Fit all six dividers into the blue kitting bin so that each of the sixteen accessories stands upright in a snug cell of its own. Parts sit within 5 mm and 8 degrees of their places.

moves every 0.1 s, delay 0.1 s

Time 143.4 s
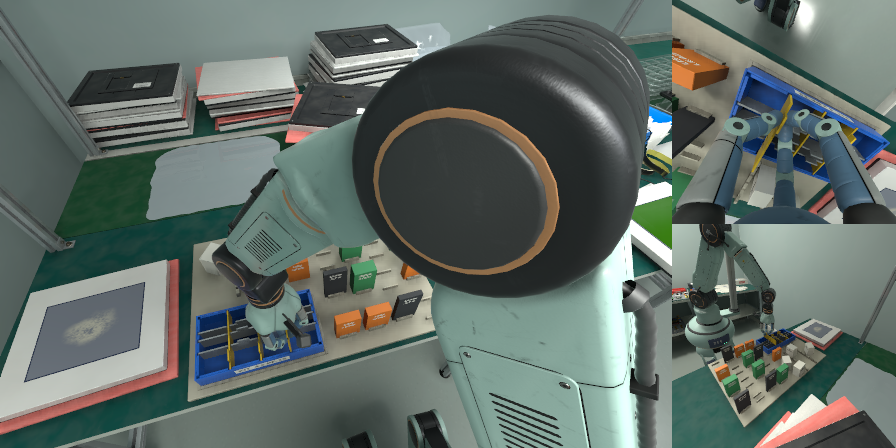C549 R474649308507600495402506479000t500490647i507504646m495505646e517522279

R500515501
R500511500501500501500
R500506499
hold
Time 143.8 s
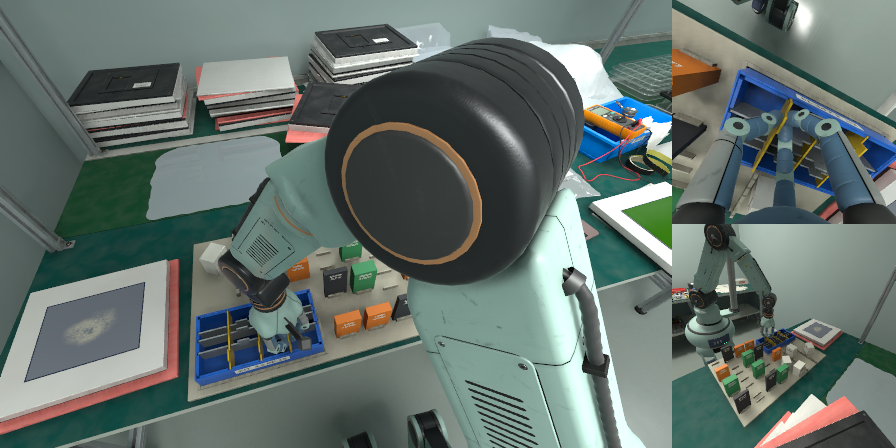C549 R474655308507600493402506479000t500490647i507504646m495505646e514525282

R500500500
hold
Rt499510494i493493495m509494494
Rt500503498i498497498m503498498
Rt500499500i501500500m499500500
Rt500497500i503502500m497502500
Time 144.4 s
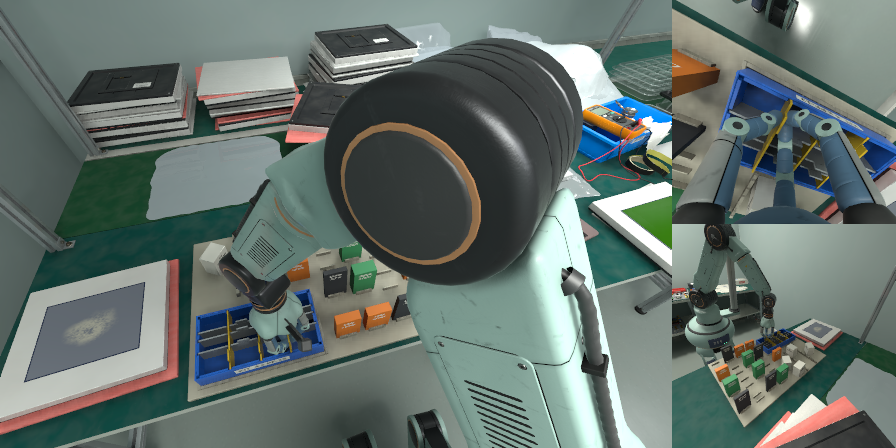C549 R474655308507600494402505479001t500490647i507504647m495505646e513525282

Rt500496500i504502500m496502500
Rt500496499i505503500m495502500
Rt500498500m495501501
hold
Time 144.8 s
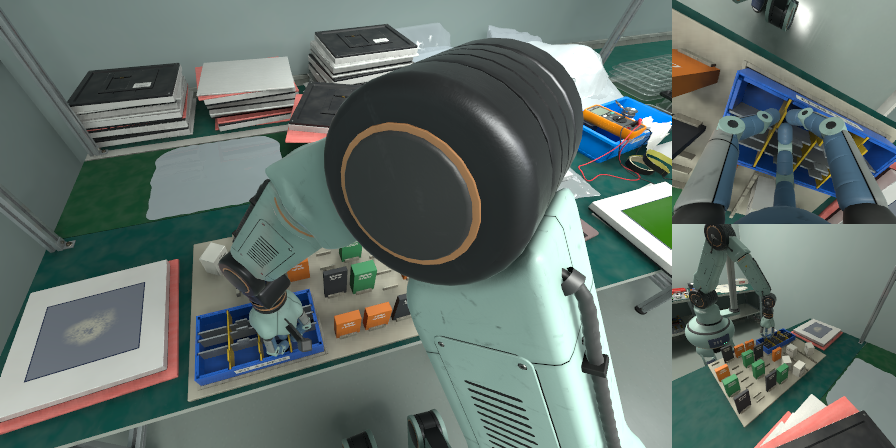C549 R474655308507600494402505479009t500485647i511506646m491507646e514525282

R500499500m497501501
R500494501m497501501
R499487502
R498480509m499500500
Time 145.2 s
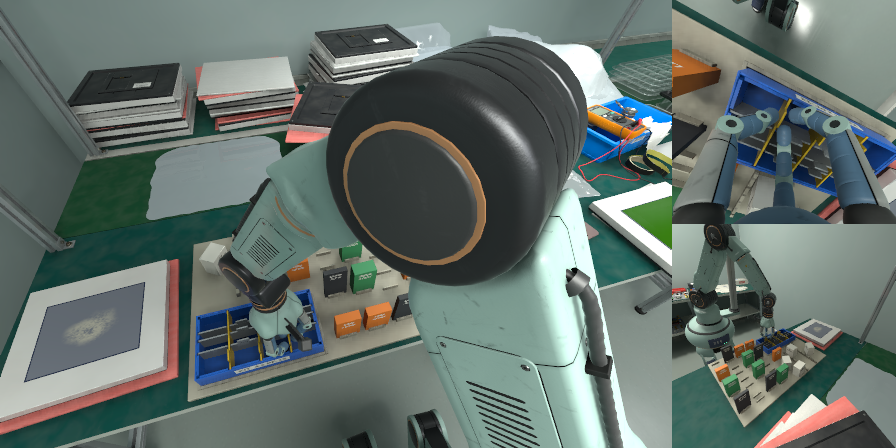C549 R474654308507600494402505479014t500485647i513508647m488507646e514524281

R497476517500499500500
R496482528500498500500
R495491537500497501500
R493495547501497501500
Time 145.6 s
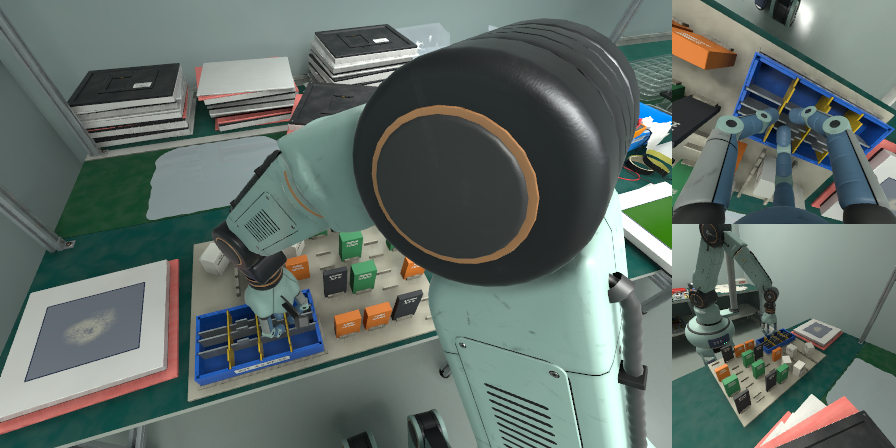C549 R472645315507600494403505477014t500485647i513508647m487507646e517523281

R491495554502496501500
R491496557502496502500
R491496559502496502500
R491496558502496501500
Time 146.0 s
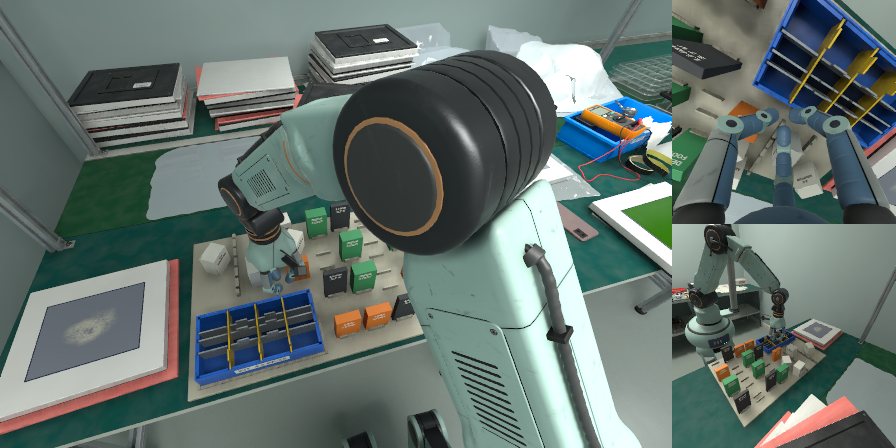C549 R469642338505600496404504472014t500485647i513508647m487507646e514530290

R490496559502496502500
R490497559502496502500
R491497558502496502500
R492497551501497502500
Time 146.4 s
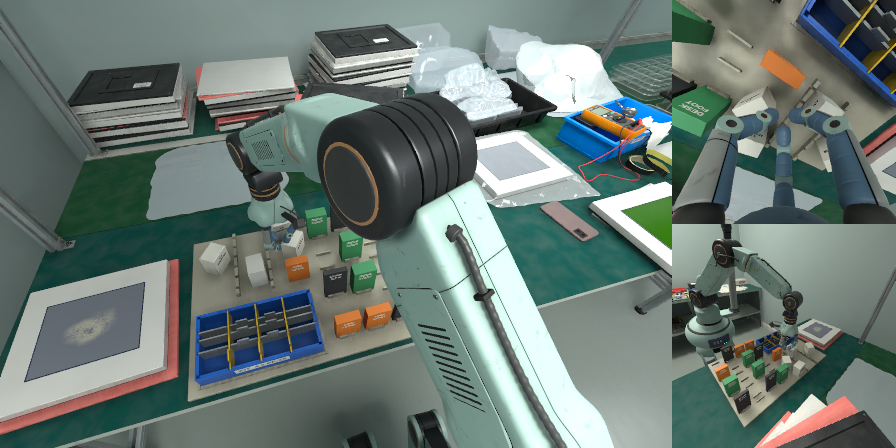C549 R465640364503600498406502466014t500485647i513508647m487507646e510543302

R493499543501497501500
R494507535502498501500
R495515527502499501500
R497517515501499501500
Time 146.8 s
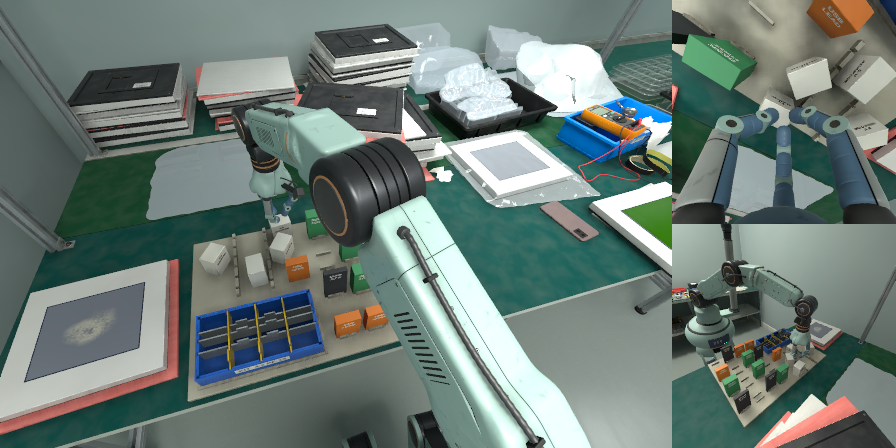C549 R462641383502600499407501462014t500485647i513508647m487507646e507560313

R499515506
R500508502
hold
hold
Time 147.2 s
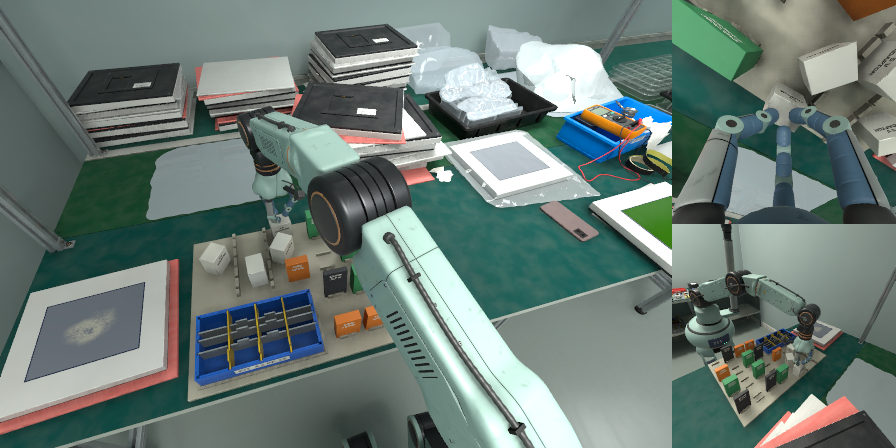C549 R461647388501600499408500461014t500485647i513508647m487507646e505568316

hold
hold
R499493499t500489499i510506500m490506500
R497486498500498500500t500477499i520512500m480512500
R490482493500493500500t500476500i521512500m479512500
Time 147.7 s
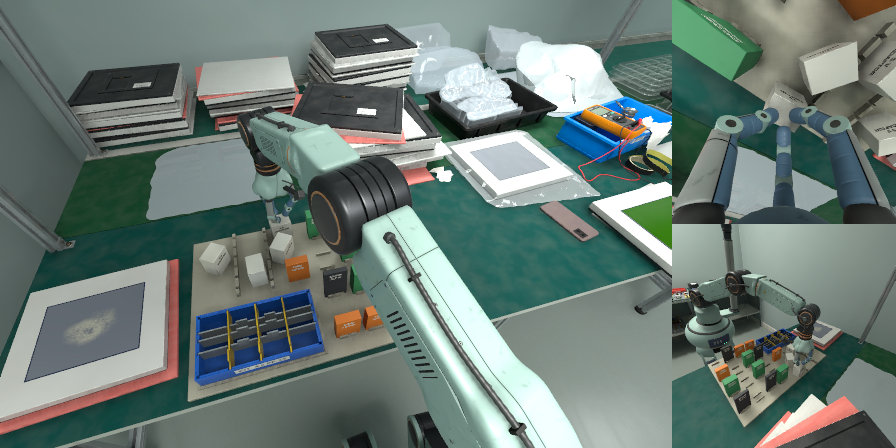C549 R461646387501600499408500462018t500482647i515509647m485508646e506567315

R481483487500487500500t500485500
R470488480500481500500
R462495474500476500500
R455500470500471500500m499501500
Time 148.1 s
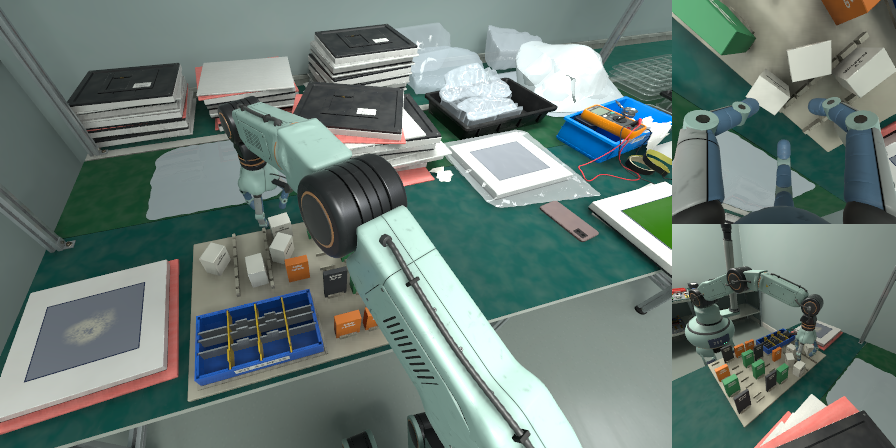C549 R453639382501600500416501445064t500459647i535520647m465520647e502565312

R452500467500469500500
R455501468500470500500
R460502472500473500500
R467509478500478501500
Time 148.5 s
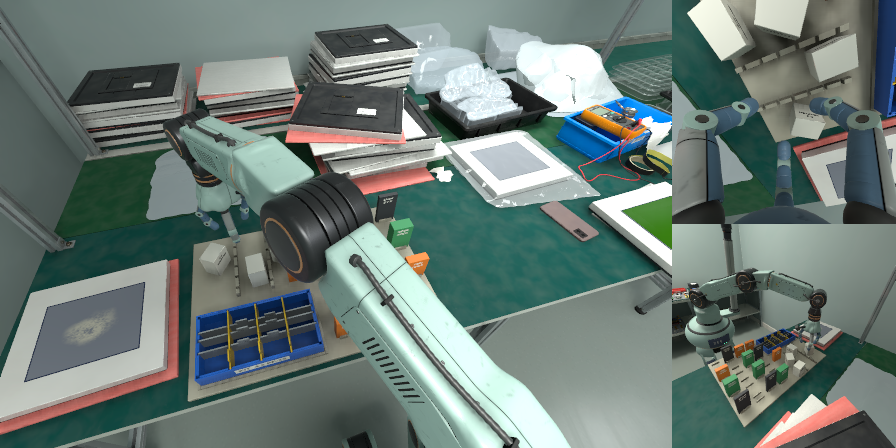C549 R434639369502600501448501414066t500459647i536521647m464521647e492568306

R476517484500485501500
R487519491500491500500
R495515497
R499509500
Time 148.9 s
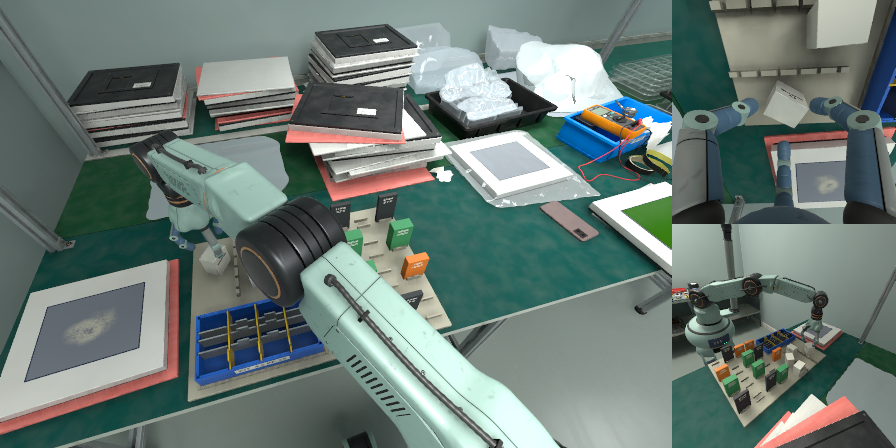C549 R423644361501600501471501404066t500459647i536521647m464521647e486574302

hold
hold
R501504501
R501509501
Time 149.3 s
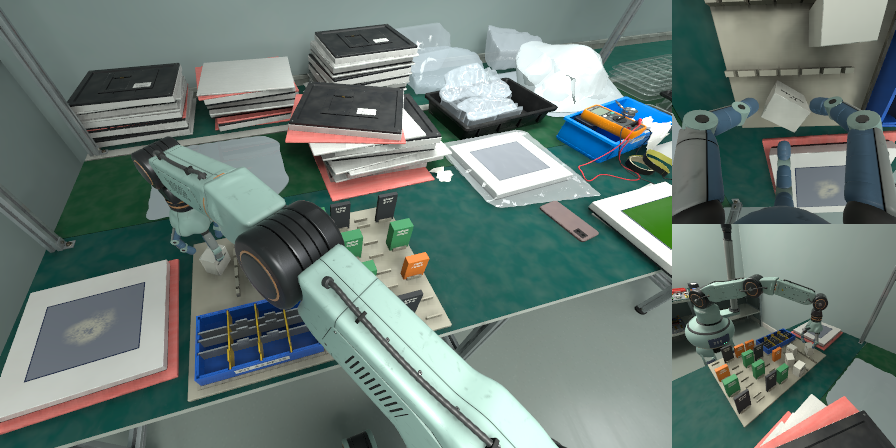C549 R422647361501600501472501404066t500459647i536521647m464521647e485575302

R500514500
R500516500
R500514500
R500510500
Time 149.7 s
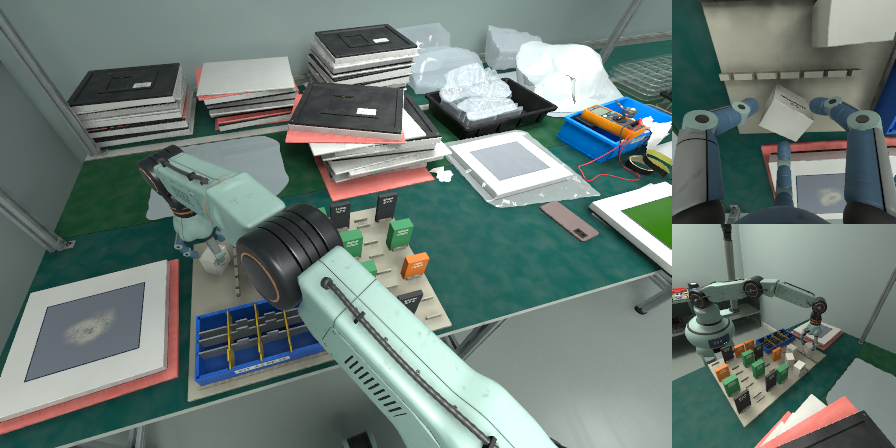C549 R422652361501600501472501404066t500459647i536521647m464521647e485577303

R500506500
hold
hold
hold
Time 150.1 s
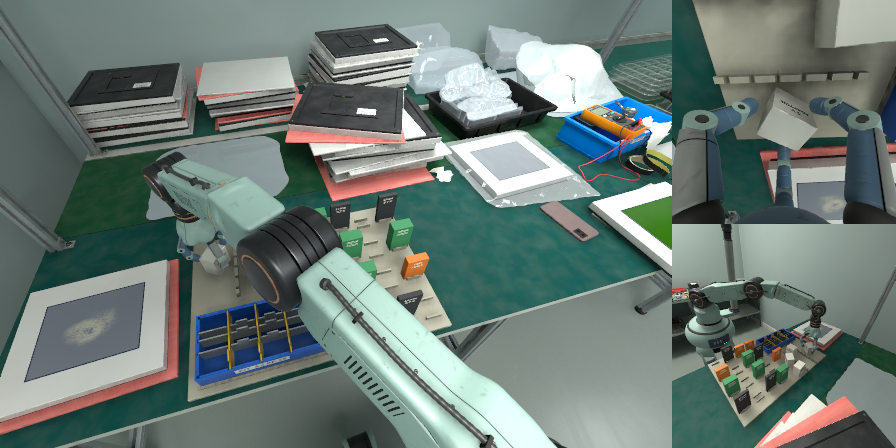C549 R422655361501600501472501404066t500459647i536521647m464521647e485578303

Rt500505500i495497500m504498500
hold
Rt500505500m504498500
Rt500505500i495497500m504497500
Rt500505500i495497500m504497500
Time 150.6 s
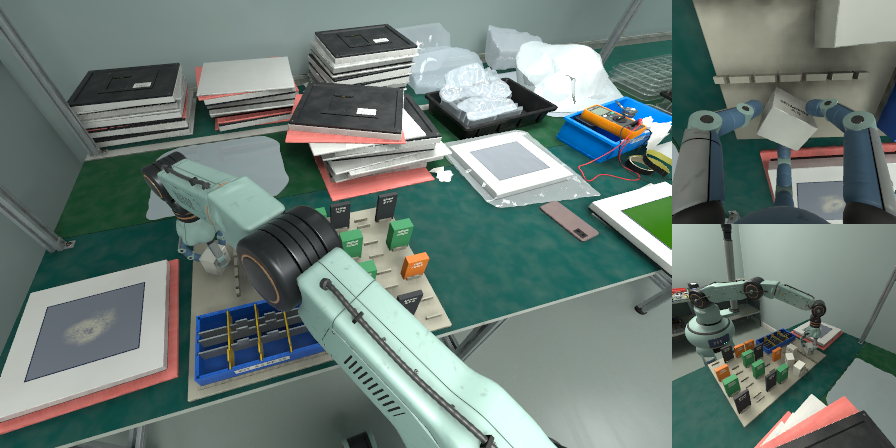C549 R422655361501600501472501404056t500464647i531518647m468519647e485578303

Rt500505500i495497500m504497500
Rt500505500i495497500m504498500
Rt500505500i495497500m504498500
Rt500501500i499499500m501500500
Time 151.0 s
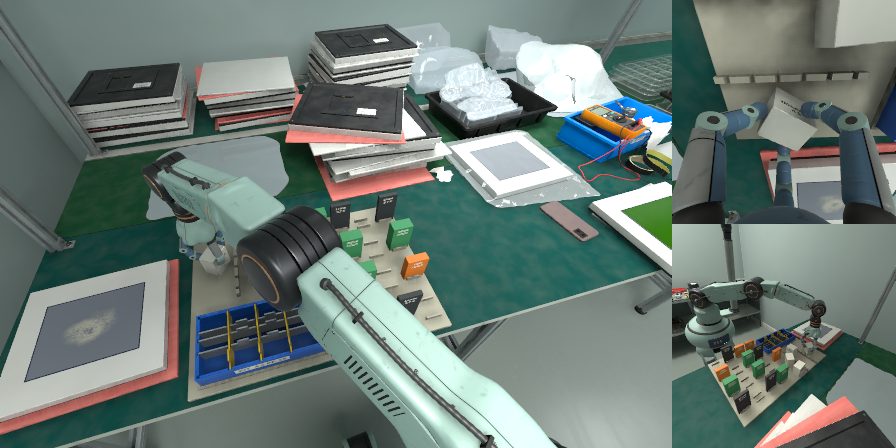C549 R422655361501600501472501404045t500470647i526515647m472516647e485578303

Rt500503499i495497498m505497499
Rt500506497i491495496m510495496
hold
R500497500
R500490500m508496497
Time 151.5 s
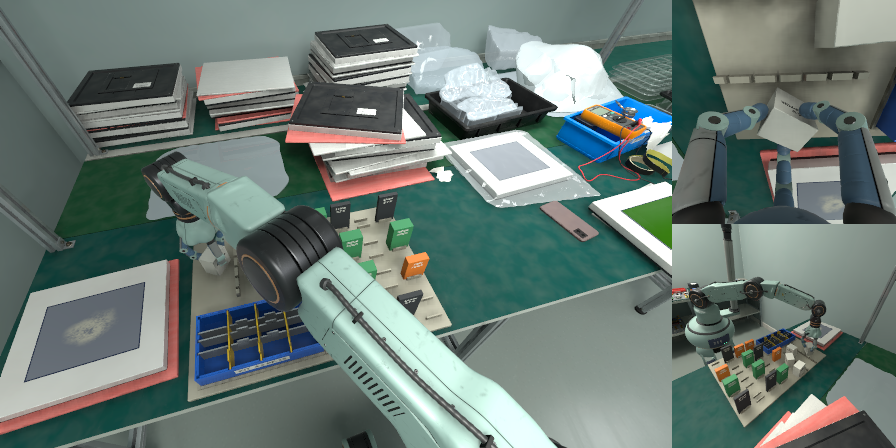C549 R422655361501600501472501404042t500472646i525514646m474515646e485578303

R500482500i491497497
R500475500
R501475496500502500500
R503478489500505500500
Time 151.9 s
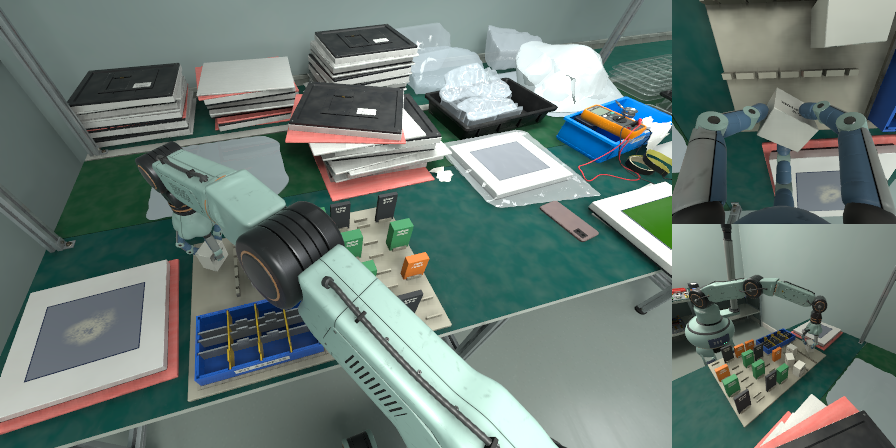C549 R422648361501600501472501404042t500472646i525514646m473515646e485575303

R506483479499509500500
R508488470499514500500
R510491460500519500500
R512491451500522500500
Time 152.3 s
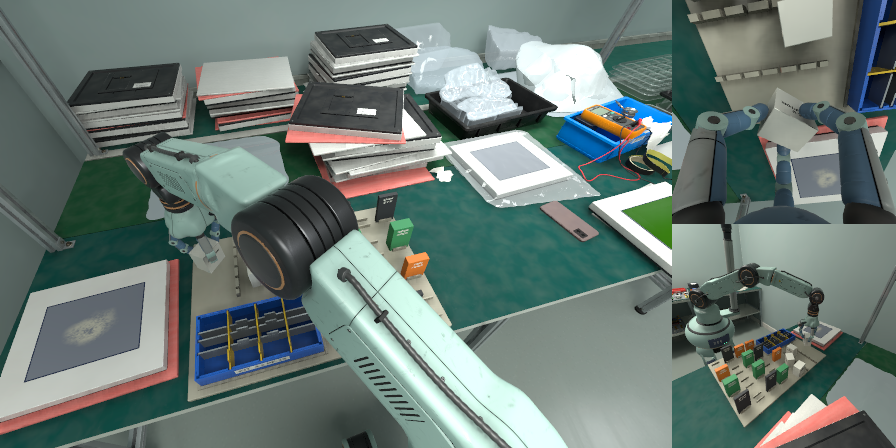C549 R425641353501600500459501409042t500472646i525514646m473515646e489560298

R514490446500524500500
R515490443499526499500
R515490444499526499500
R514490444499526500500
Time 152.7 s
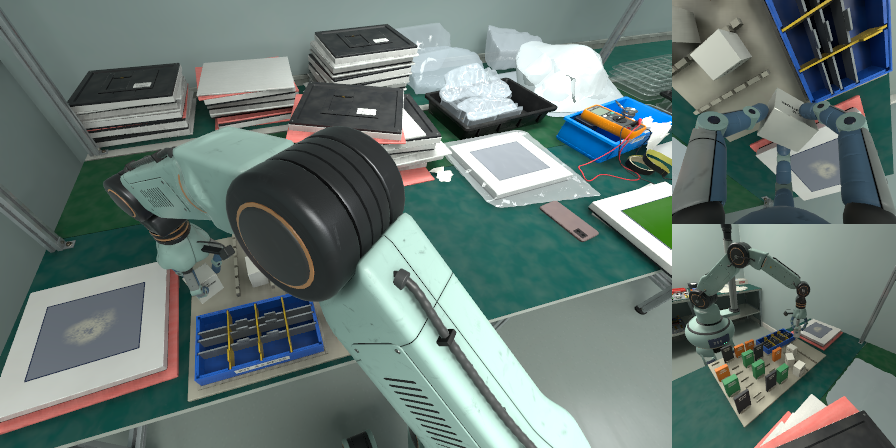C549 R430637330500600501429501429042t500472646i525514646m473515646e496539287

R514491448499524500500
R512492454499521500500
R510498462499518500500
R508508470499514499500
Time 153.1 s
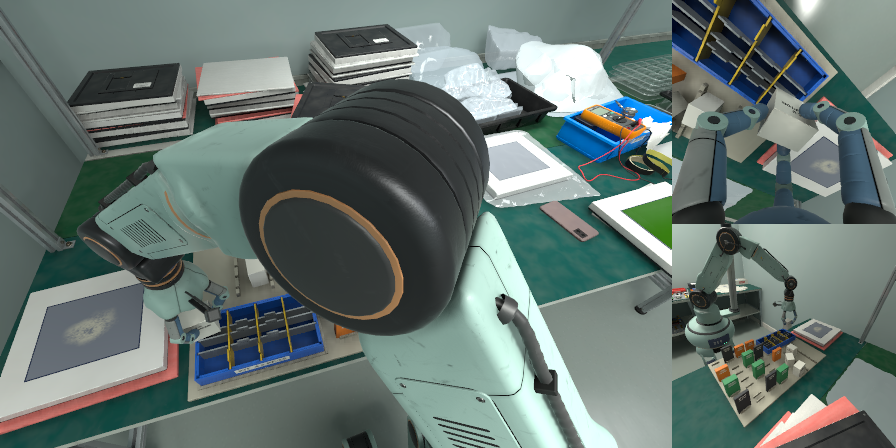C549 R436633308499600500409500459042t500472646i525514646m473515646e504527276

R505515481499509499500
R502515491
R500511497500501500500
R500505500
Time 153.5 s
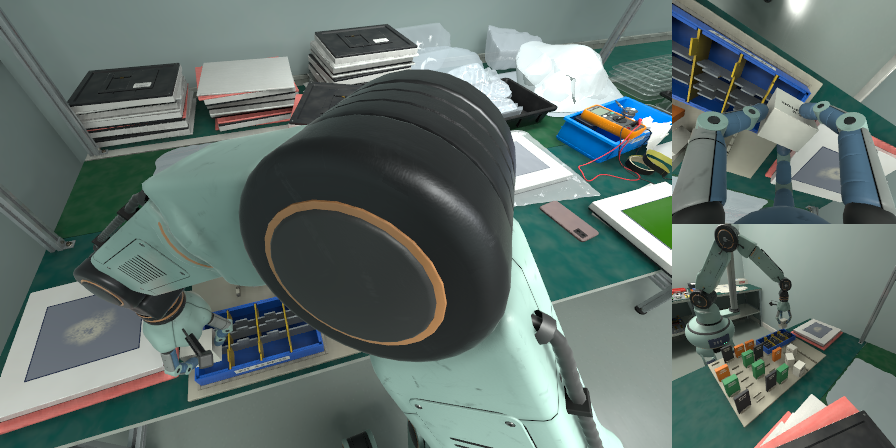C549 R438638298500600500404500473042t500472646i525514646m473515646e504526273

hold
R500500500
hold
R500502500499500500500
R501505500
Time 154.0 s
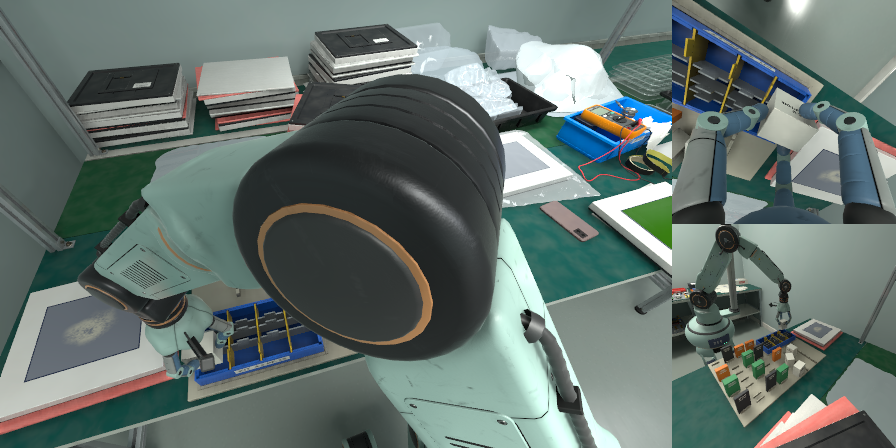C549 R438639298500600500404500473042t500472646i525514646m473515646e504526274

R501508500499499500500
R501510500
R501513500
R500515500
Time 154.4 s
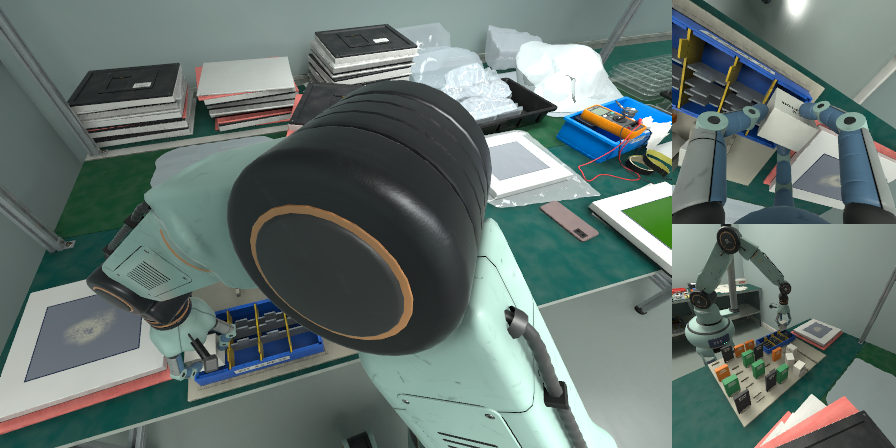C549 R439642298500600498404499472042t500472646i525514646m473515646e502527275

R500517500
R500517500
R500515500
R500511500
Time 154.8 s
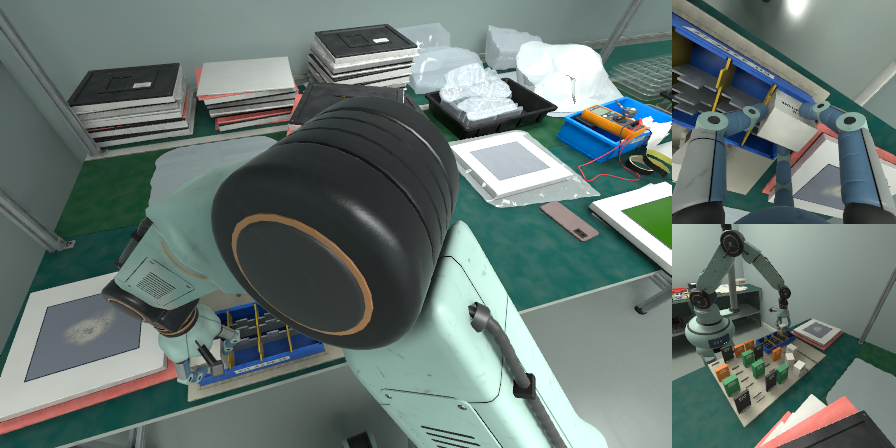C549 R439650298500600498404499472042t500472646i525514646m473515646e499530276

R500506500
R500503500
hold
hold
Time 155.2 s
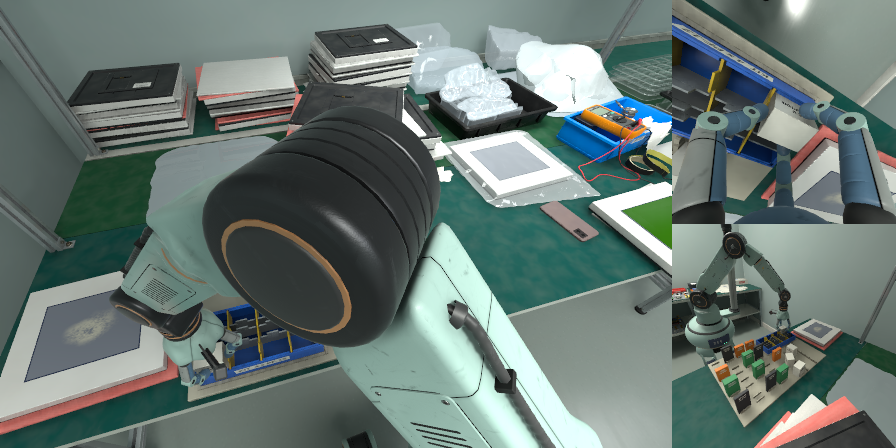C549 R438653298500600498404499472042t500472646i525514646m473515646e498532277

Rt500502500i496498499m505498499
Rt500499500i500499500m501500500
Rt500498500i502501500m498501500
Rt500496500i503502500m496502500
Rt500489501i510506500m491505500
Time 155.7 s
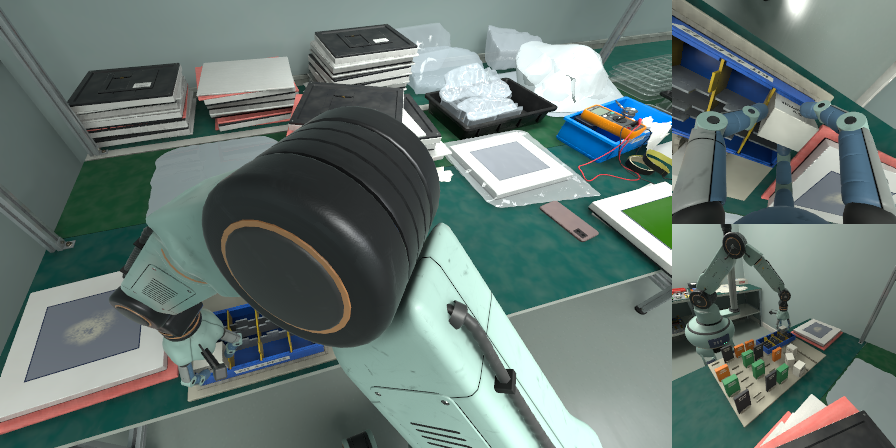C549 R438653298500600498404500472044t500471646i526515647m472516646e498532277

Rt500486501
Rt500491501m495503500
Rt500497500m499501500
hold
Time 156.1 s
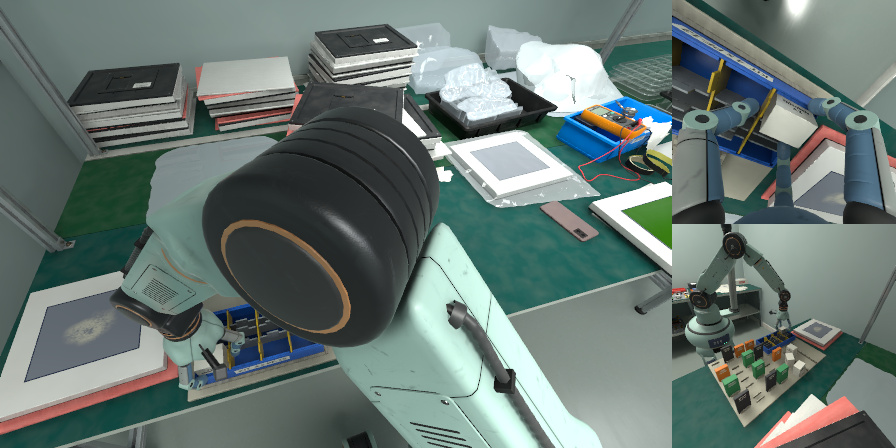C549 R439653298500600498404499472066t500458647i535520647m464520646e498532277

hold
R500497500
R500491500
R501482502500499500500
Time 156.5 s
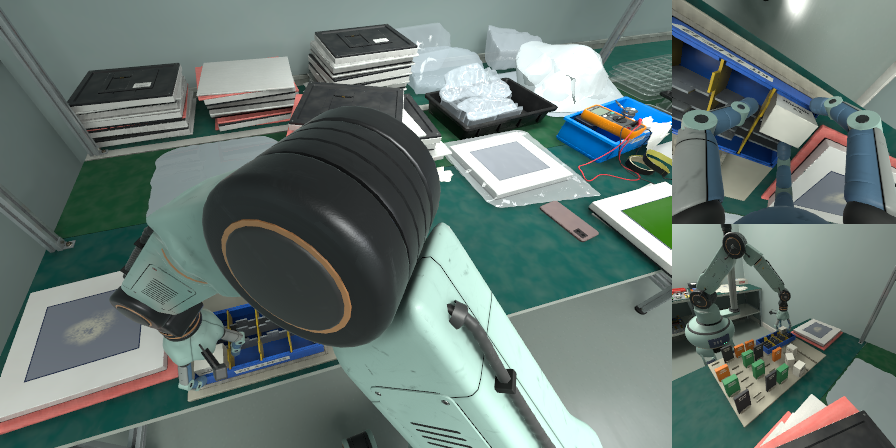C549 R439653298500600498404499472066t500459647i536521647m464520646e498532277

R502474507500497500500
R505475516499494500500
R509483526499490500500
R513492536500486500500
